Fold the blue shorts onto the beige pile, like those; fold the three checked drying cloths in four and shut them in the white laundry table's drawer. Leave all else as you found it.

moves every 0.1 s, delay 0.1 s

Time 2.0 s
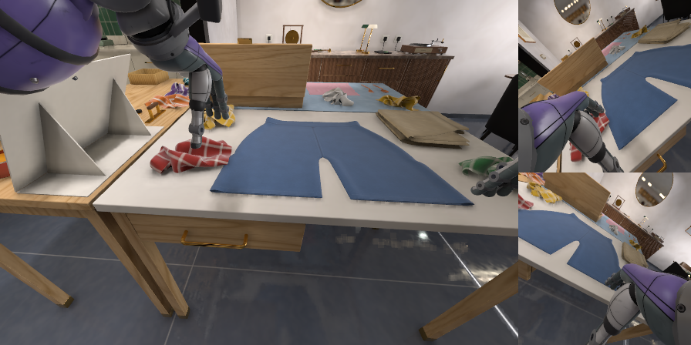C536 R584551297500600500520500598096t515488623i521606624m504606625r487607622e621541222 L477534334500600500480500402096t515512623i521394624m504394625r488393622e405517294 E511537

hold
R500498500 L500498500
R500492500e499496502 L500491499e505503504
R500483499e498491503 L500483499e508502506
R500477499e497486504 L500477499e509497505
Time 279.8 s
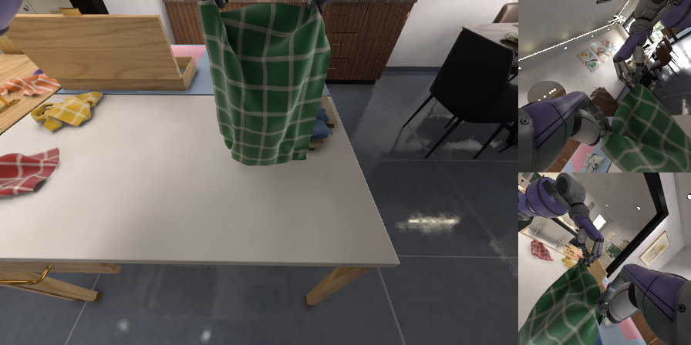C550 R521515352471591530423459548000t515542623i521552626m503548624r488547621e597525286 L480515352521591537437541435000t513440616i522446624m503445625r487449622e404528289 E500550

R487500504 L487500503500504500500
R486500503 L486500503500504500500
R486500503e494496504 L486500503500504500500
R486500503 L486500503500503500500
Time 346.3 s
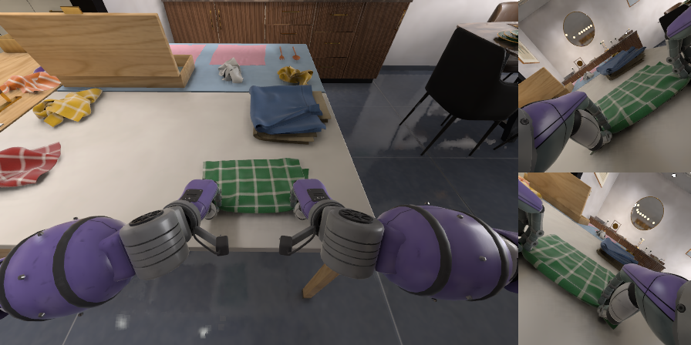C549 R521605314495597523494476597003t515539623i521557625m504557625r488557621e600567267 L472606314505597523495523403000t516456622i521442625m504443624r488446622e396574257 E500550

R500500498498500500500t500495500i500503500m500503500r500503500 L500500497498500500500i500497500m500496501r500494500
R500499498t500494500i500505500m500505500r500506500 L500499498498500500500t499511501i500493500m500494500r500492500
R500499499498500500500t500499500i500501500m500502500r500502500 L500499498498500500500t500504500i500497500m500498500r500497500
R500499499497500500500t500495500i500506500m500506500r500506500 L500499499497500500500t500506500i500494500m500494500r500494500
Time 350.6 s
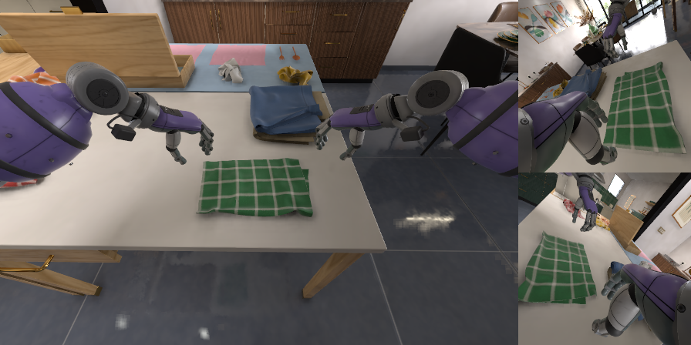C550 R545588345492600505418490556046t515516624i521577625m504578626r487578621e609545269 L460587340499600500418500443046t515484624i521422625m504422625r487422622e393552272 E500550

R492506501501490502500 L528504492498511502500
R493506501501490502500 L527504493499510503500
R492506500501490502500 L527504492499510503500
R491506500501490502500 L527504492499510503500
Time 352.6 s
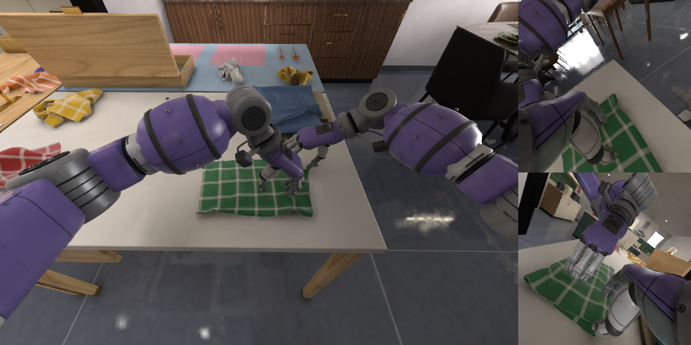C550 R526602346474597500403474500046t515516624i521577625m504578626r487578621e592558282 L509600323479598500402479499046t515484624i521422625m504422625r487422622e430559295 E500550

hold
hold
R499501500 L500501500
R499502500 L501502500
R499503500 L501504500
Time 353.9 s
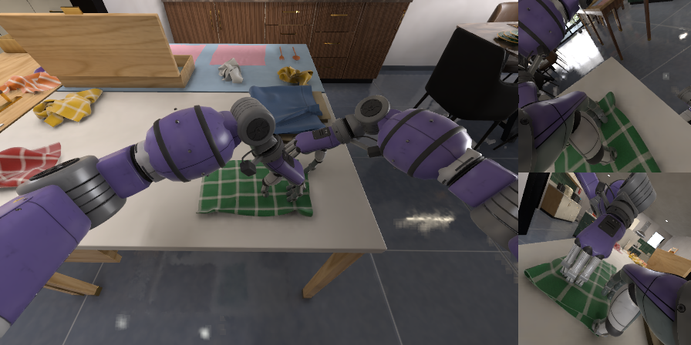C549 R525605346474597500403474500046t515517624i521577625m504578626r487578621e590560283 L511606323479598500402479500046t515484624i521422625m504422625r487422622e431561294 E500550

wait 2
L500501500
Rt500498501 L500501499
L501500497i500500501
L501500495
L501501494
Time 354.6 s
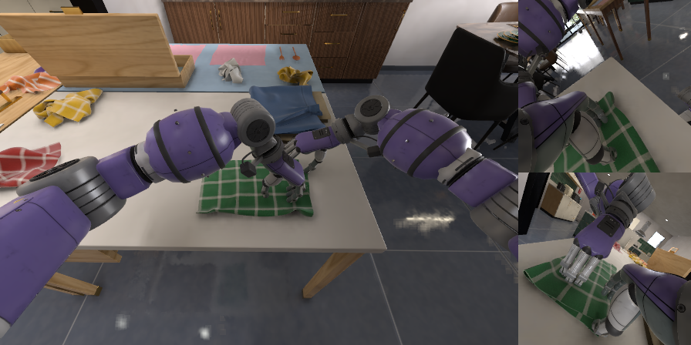C549 R525605346474597500403474500046t515516624i521577625m504578626r487578621e590560283 L511606323480598500402480500046t515484624i521423625m504423625r487422622e431562294 E500550

L501501494i500499500
L502501493
Rt500498500 L502501493
L502501493i500498500
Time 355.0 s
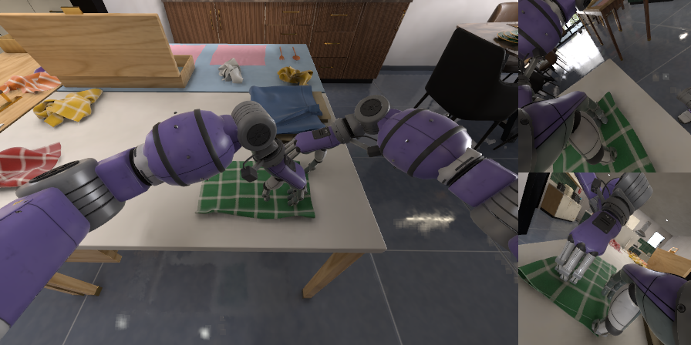C549 R525605346474597500403474500046t515516625i521577625m504578626r487578621e590560283 L511606320480598500402480500046t515484624i521423626m504423625r487422622e431562293 E500550

Rt500497500 L501501493
L501501493
L502501494
L502501494i501498500
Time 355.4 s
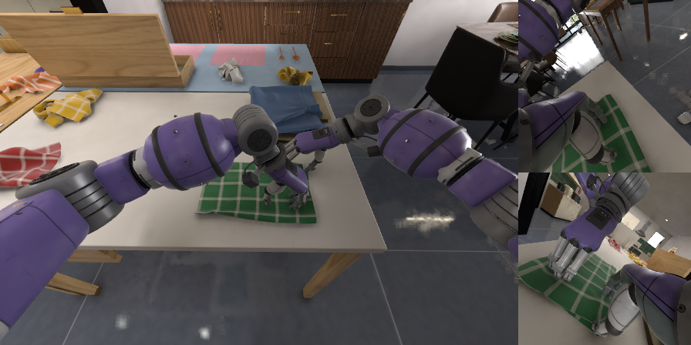C549 R525605346474597500403474500046t515516624i521577625m504578626r487578621e590560283 L512606317480598500402480500046t515484624i520423625m504423625r487422622e430563293 E500550

L502501494
L501501496
L500501497
hold
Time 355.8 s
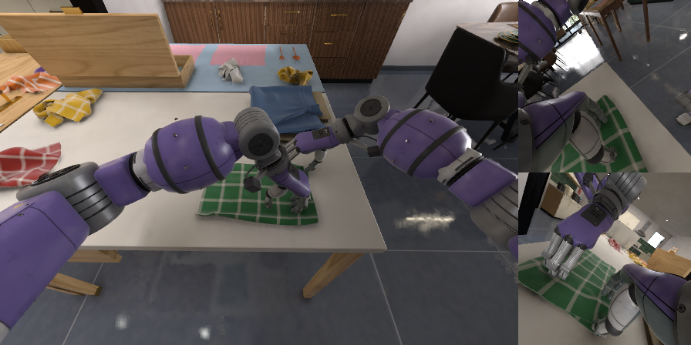C549 R525605346474597500403474500046t515516624i521577625m504578626r487578621e590560283 L513606315480598500402480500046t515484624i521422625m504422625r487422622e430563293 E500550

hold
hold
R500499500 L500496500
R501493500 L500491500500500499500
R502485500t500497500 L498484501500500497500
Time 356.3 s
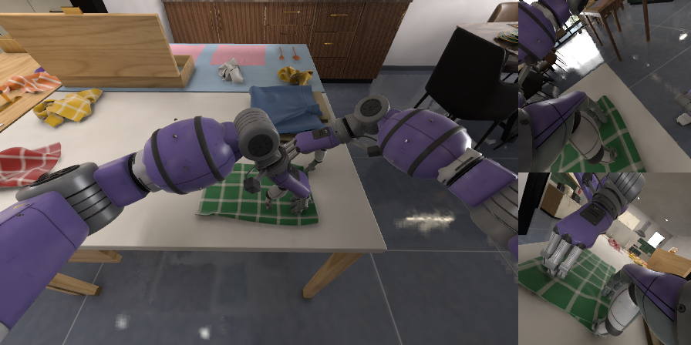C549 R525605346474597500403474500047t515516624i521577625m504578626r487578621e590560283 L512605314479598500402479500047t515484624i521421625m504422625r487422622e430563292 E500550

R503479500501501500500t500501500 L495480502500499495500i500501500e489491501
R505478499500503499500 L487479505500497494500
R507480499500506499500t500502500 L478481508500494494500
R509484499500508498500 L471485510500492494500
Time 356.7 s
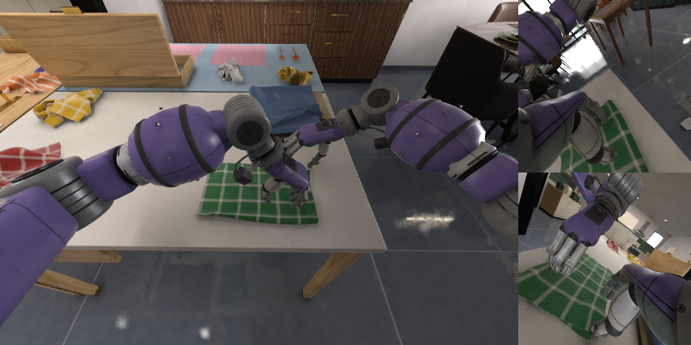C549 R526598345475597500403475502048t515514625i521577625m504578626r487578621e593557282 L510598315485599500401485498047t515484624i521421625m504422625r487422622e426561292 E500550

R509488498500508498500e515490492 L470488511500491495500
R509491498499509498500 L470491511501491496500
R509492498499509498500 L469492511501491497500
R508493498500509498500 L469493512500491497500
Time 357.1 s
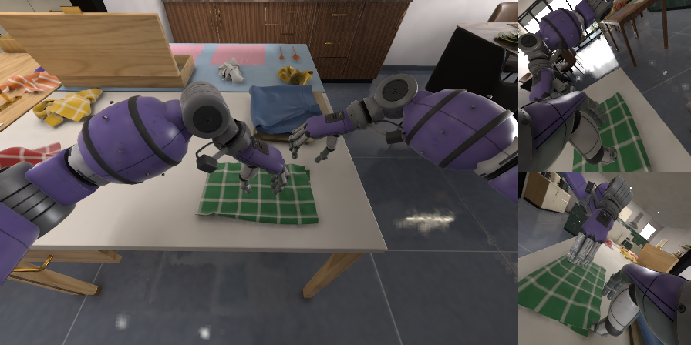C550 R530592345478597503403477513048t515515625i521578625m504578626r487578621e599553279 L499592319493600499401493486047t515484624i521422625m504422625r487422622e413559287 E500550

R508494499500509498500 L469493512500491497500
R508494499499509498500 L469494511501491497500
R509493499499509498500 L469494511501491497500
R509493499500509498500 L469494511501491498500
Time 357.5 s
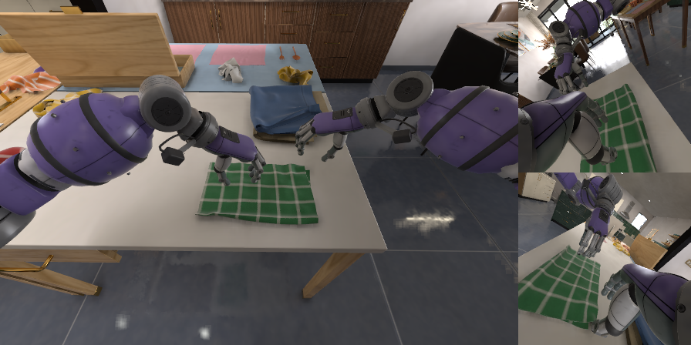C550 R534590344481598505405481526048t515515625i521578625m504578626r487578621e603550275 L486589324498600500404498473047t515484624i521422625m504422625r487422622e403558281 E500550

R509493499500509498500 L469493511501491498500
R509493500499509498500 L470493511501491498500
R509493500499509498500 L469493511501491498500
R509493501499509498500 L469493511501491498500e483489484
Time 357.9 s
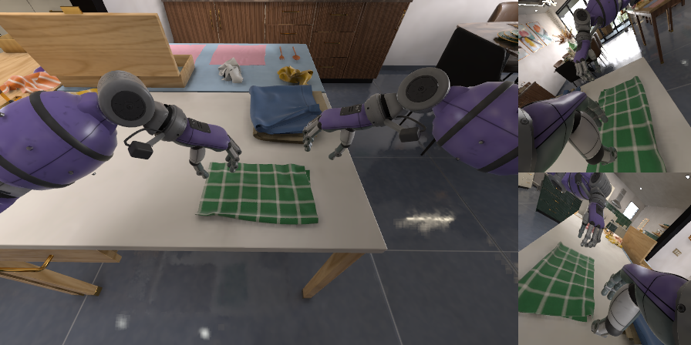C549 R538586344485599506410484540048t515515625i521578625m504578626r487578621e607547272 L472586329502600501409502459047t515484624i521422625m504422625r487422622e394555272 E500550

R508493500499509499500 L469494511501491498500
R508494500499509499500 L470494511501491498500
R509495500499509498500 L469495510501491498500
R509495500499509498500 L469494510501491498500
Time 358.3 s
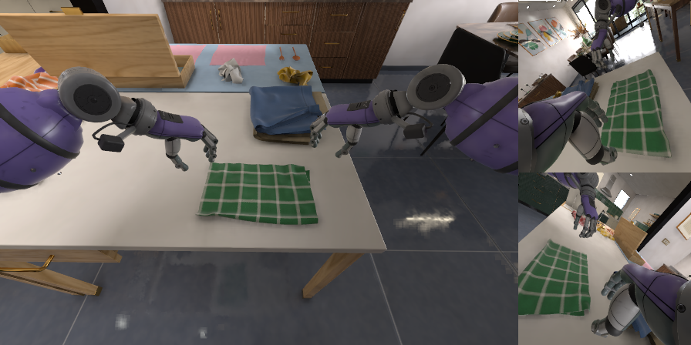C549 R541584344488599507415486550048t515515625i521578625m504578626r487578621e609545270 L460584333504600503414505449047t515484624i521422625m504422625r487422622e389552268 E500550

R509495500499509499500 L469495510501491499500
R509495500499509499500 L468495511501490499500
R508495500499509499500 L469496511501491499500
R507497500499508498500 L473497510500492499500
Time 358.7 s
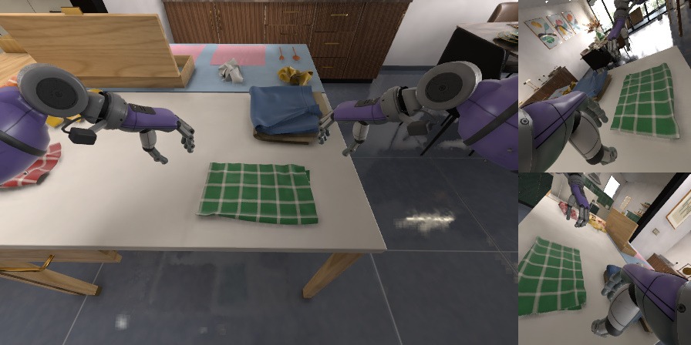C550 R545582344491599507422489561048t515515625i521578625m504578626r487578621e611543267 L447582338506600505422508438047t515484624i521422625m504422625r487422622e384549262 E500550

R506498500499507499500 L477498508500493500500
R505498500499505499500 L482499506500494500500
R504499500500503499500 L487499504
R502499500500502500500 L493499502500498500500
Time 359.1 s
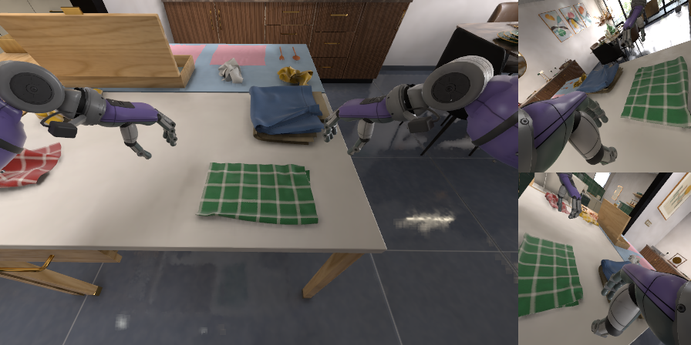C550 R548581344493600506428491569048t515515625i521578625m504578626r487578621e612542266 L438581341506600506429509430047t515484624i521422625m504422625r487422622e382547259 E500550

R501500500
R500500500500500500500 L501500500
hold
hold
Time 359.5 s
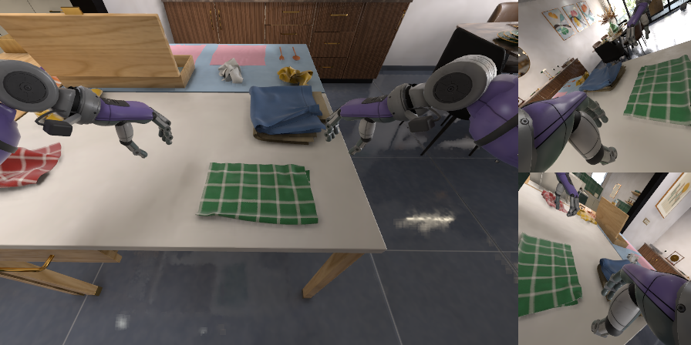C550 R549581344493600506430491570048t515515625i521578625m504578626r487578621e613542266 L436581342506600506430509429047t515484624i521422625m504422625r487422622e382547258 E500550

hold
B500501500
B500503500
B500506500
B500510500
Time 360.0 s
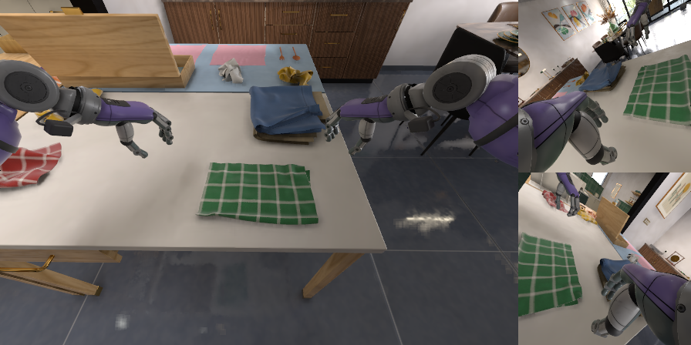C550 R549581344493600506429491570048t515515625i521578625m504578626r487578621e612542266 L436581342506600506430509429047t515484624i521422625m504422625r487422622e382547258 E500550

B500514500
B500517500
B500520500
B500523500
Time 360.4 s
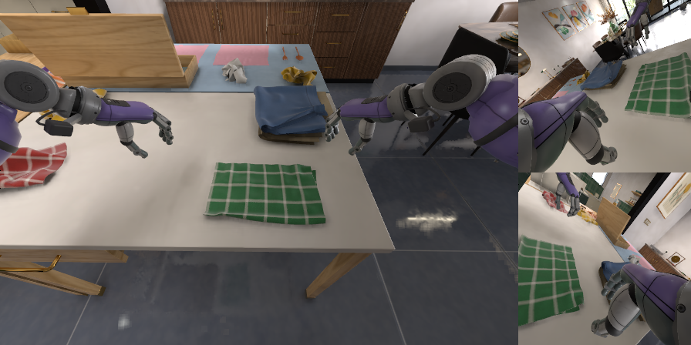C550 R549581344494600506429491570048t515515625i521578625m504578626r487578621e613542266 L436581342506600506430509429047t515484624i521422625m504422625r487422622e382547258 E500550

B500526500
B500529500
B500532500
B500533500
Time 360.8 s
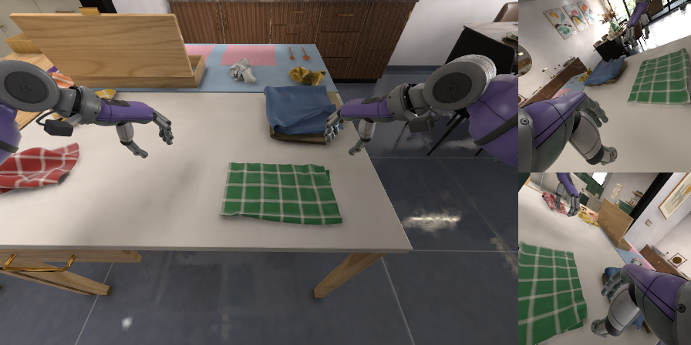C550 R548581344493600506429491570048t515515625i521578625m504578626r487578621e612542266 L436581342506600506430509429047t515484624i521422625m504422625r487422622e382547258 E500550

B500535501
B500537501
B500538500
B500539500
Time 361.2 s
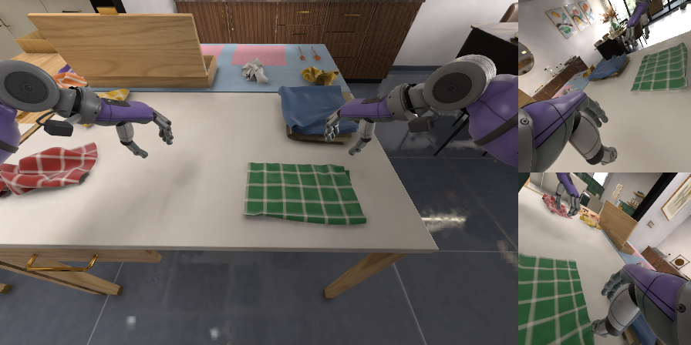C550 R549581344494600506429491570048t515515625i521578625m504578626r487578621e611542266 L436581342506600506430509429047t515484624i521422625m504422625r487422622e380547258 E500550

B500540500
B500541500
B500541500
B500542500
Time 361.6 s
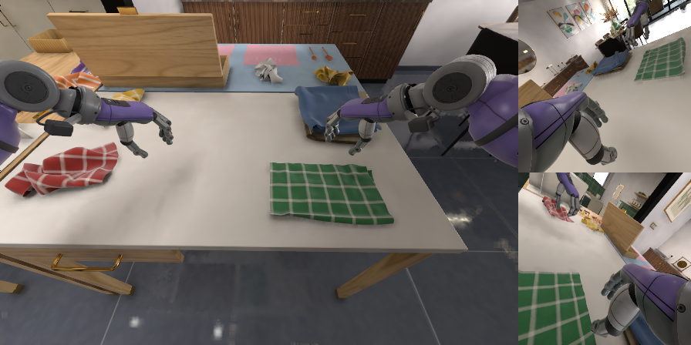C550 R549581344494600506429491570048t515515625i521578625m504578626r487578621e613542266 L436581342506600506430509429047t515484624i521422625m504422625r487422622e382547258 E500550

B500541500
B500541500
B500539500
B500538500
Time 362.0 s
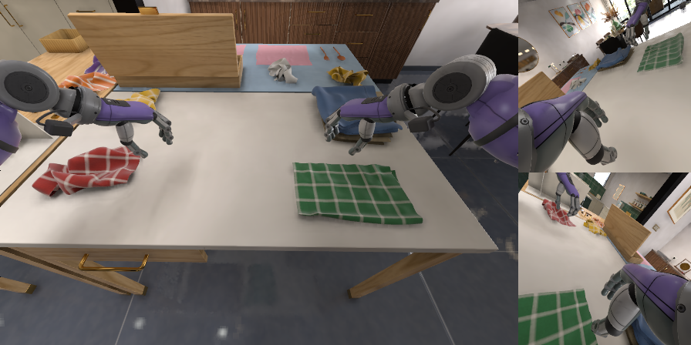C550 R549581344494600506429491570048t515515625i521578625m504578626r487578621e613542266 L436581342506600506430509429047t515484624i521422625m504422625r487422622e382547258 E500550

B500537500
B500534501
B500533501
B500530500
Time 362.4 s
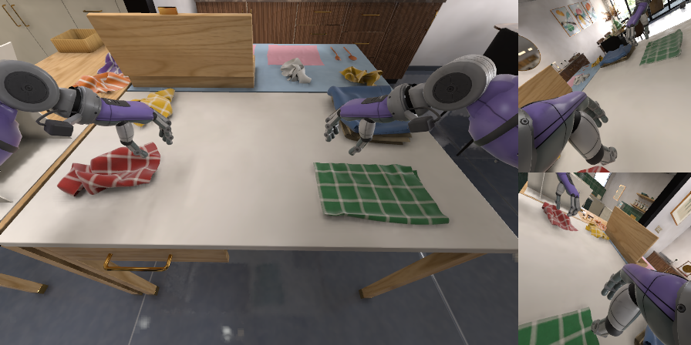C550 R549581344494600506429491570048t515515625i521578625m504578626r487578621e613542266 L436581342506600506430509429047t515484624i521422625m504422625r487422622e382547258 E500550

B500528500
B500524500
B500522500
B500518500
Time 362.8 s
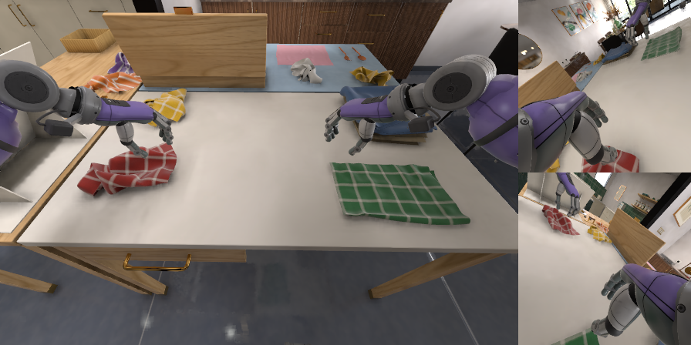C550 R549581344494600506429491570048t515515625i521578625m504578626r487578621e613542266 L436581342506600506430509429047t515484624i521422625m504422625r487422622e382547258 E500550

B500515500
B500512500
B500509500
B500505500
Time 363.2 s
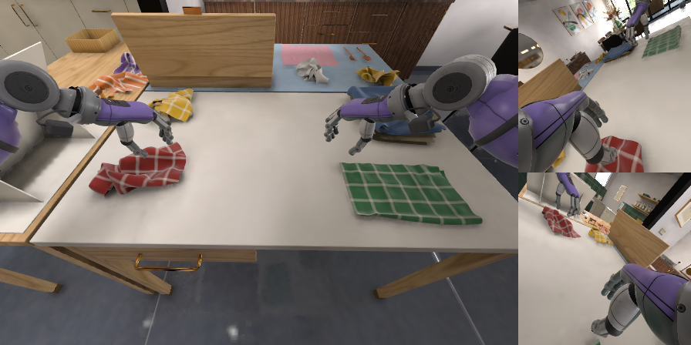C550 R549581344494600506429491570048t515515625i521578625m504578626r487578621e613542266 L436581342506600506430509429047t515484624i521422625m504422625r487422622e382547258 E500550

hold
B500501500
B500502500
B500503500
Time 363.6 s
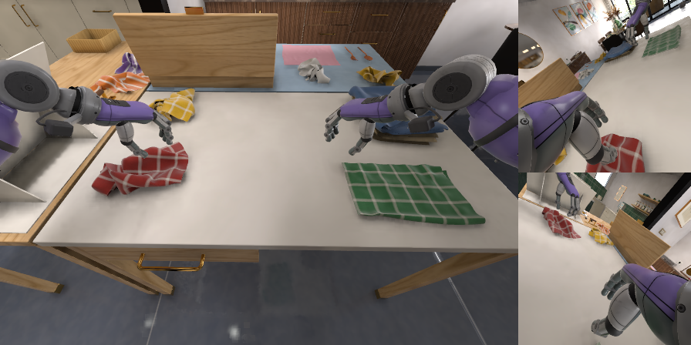C550 R549581344494600506429491570048t515515625i521578625m504578626r487578621e612542266 L436581342506600506430509429047t515484624i521422625m504422625r487422622e382547258 E500550

B500504500
B500505500
B500506500
B500507500
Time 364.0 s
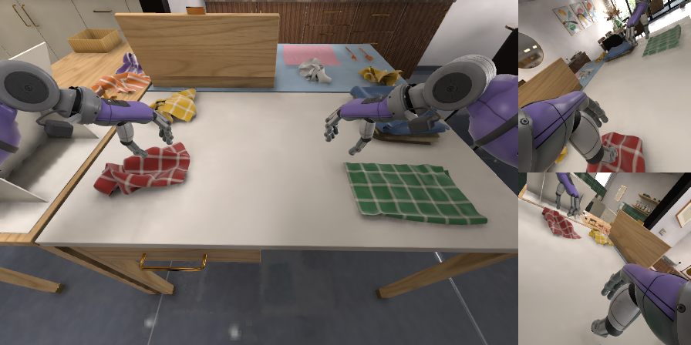C550 R549581344494600506429491570048t515515625i521578625m504578626r487578621e613542266 L436581342506600506430509429047t515484624i521422625m504422625r487422622e382547258 E500550

B500508500
B500508500
B500509500
B500510500
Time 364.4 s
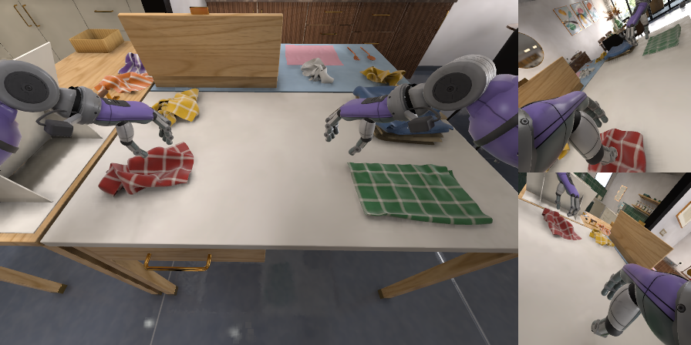C550 R549581344494600506429491570048t515515625i521578625m504578626r487578621e613542266 L436581342506600506430509429047t515484624i521422625m504422625r487422622e382547258 E500550

B500510500
B500511500
B500511500
B500511500
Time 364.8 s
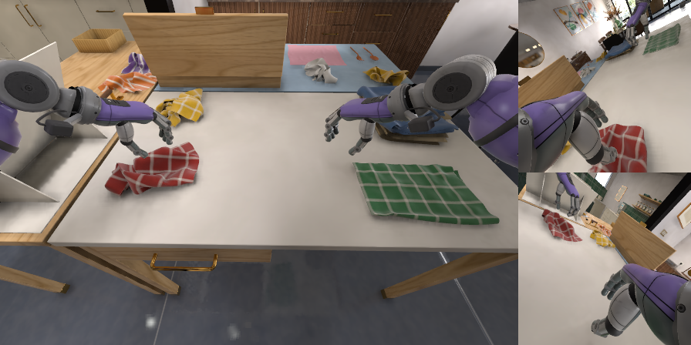C550 R549581344494600506429491570048t515515625i521578625m504578626r487578621e613542266 L436581342506600506430509429047t515484624i521422625m504422625r487422622e382547258 E500550

B500511500
B500511500
B500511500
B500511500
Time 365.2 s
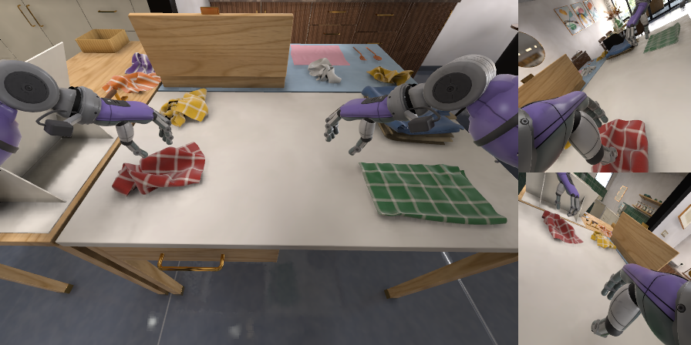C550 R549581344494600506429491570048t515515625i521578625m504578626r487578621e613542266 L436581342506600506430509429047t515484624i521422625m504422625r487422622e382547258 E500550

B500511500
B500510500
B500509500
B500509500
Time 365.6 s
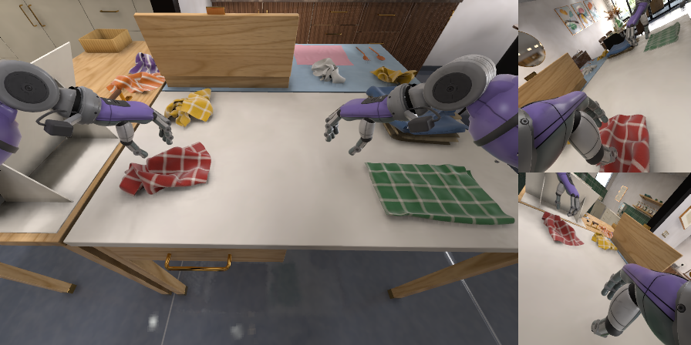C550 R549581344494600506429491570048t515515625i521578625m504578626r487578621e612542266 L436581342506600506430509429047t515484624i521422625m504422625r487422622e382547258 E500550

B500508500
B500508500
B500507500
B500506500
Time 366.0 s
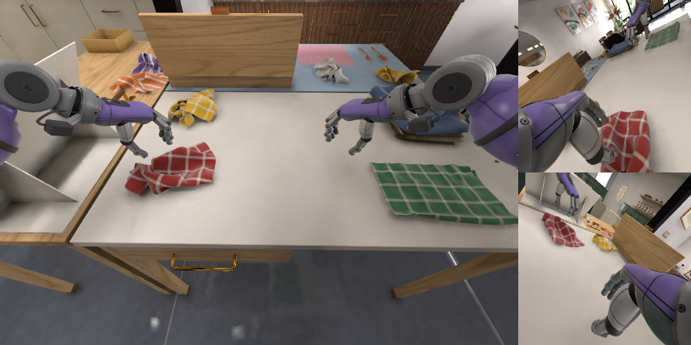C550 R549581344494600506429491570048t515515625i521578625m504578626r487578621e613542266 L436581342506600506430509429047t515484624i521422625m504422625r487422622e382547258 E500550

B500504500
B500503500
B500502500
hold
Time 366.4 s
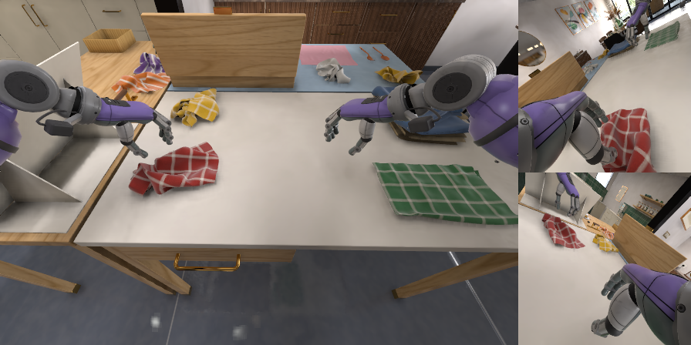C550 R549581344494600506429491570048t515515625i521578625m504578626r487578621e613542266 L436581342506600506430509429047t515484624i521422625m504422625r487422622e382547258 E500550

hold
B500501500
hold
hold
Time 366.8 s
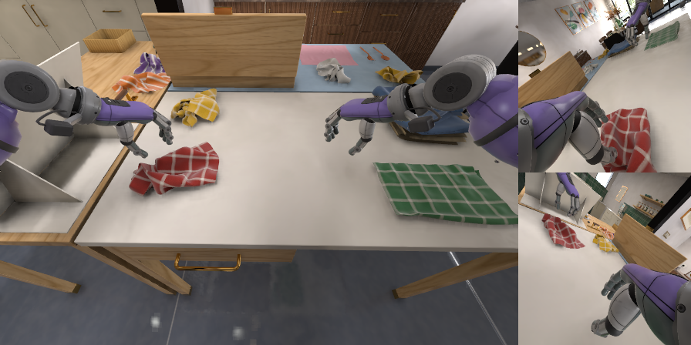C550 R549581344494600506429491570048t515515625i521578625m504578626r487578621e613542266 L436581342506600506430509429047t515484624i521422625m504422625r487422622e382547258 E500550

B500502501
hold
B500502500
B500503499
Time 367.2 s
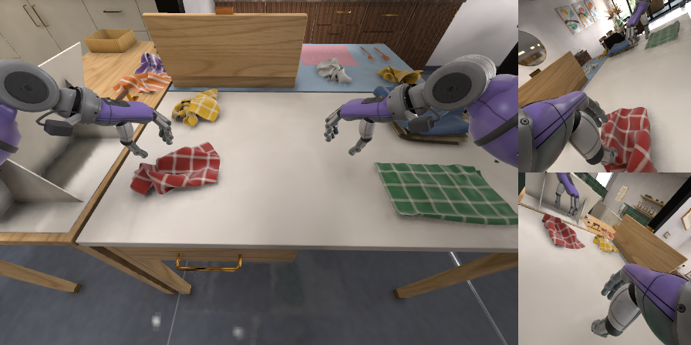C550 R549581344494600506429491570048t515515625i521578625m504578626r487578621e613542266 L436581342506600506430509429047t515484624i521422625m504422625r487422622e382547258 E500550

B500503500
B500503500
B500503500
B500504500
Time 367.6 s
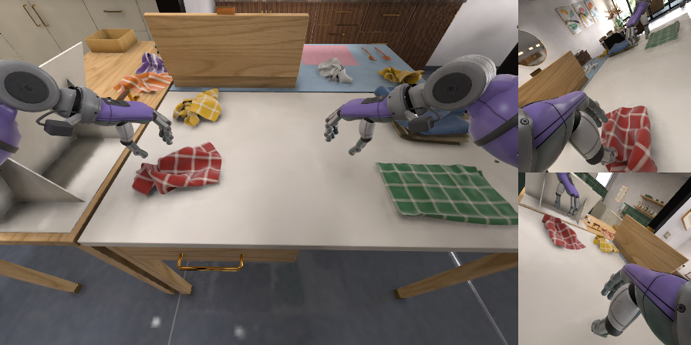C550 R549581344494600506429491570048t515515625i521578625m504578626r487578621e613542266 L436581342506600506430509429047t515484624i521422625m504422625r487422622e382547258 E500550

B500504500
B500505500
B500505500
B500505500
